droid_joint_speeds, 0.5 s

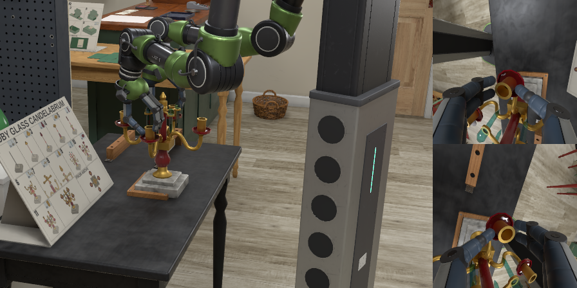R joints -11 15 80 11 -83 145, 525 -146 967, -32 -27 -91, -62 -66 42, 31, tips 0 -25 145, 12 23 147, -12 24 147. L joints -20 3 95 -6 -83 -147, 437 70 967, -40 -13 -91, 89 19 -42, 31, tips 0 25 145, 12 -23 147, -12 -23 146. Torso joints 822. Base. Camera -648 1371 1491, 52 -79 -32, -83 -56 3

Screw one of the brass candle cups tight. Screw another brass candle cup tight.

[-0.04, -0.19, 0.25, 0.14, -0.55, -2.00, 0.71, 0.000, 0.000, 0.000, 0.000, 0.000, 0.000, 0.000, 0.000, 0.000, 0.06, -0.18, 0.19, -0.14, -0.49, 1.99, 0.71, 0.000, 0.000, 0.000, 0.000, 0.000, 0.000, 0.000, -0.002, 0.002, 0.000, 0.000, 0.000, 0.000]
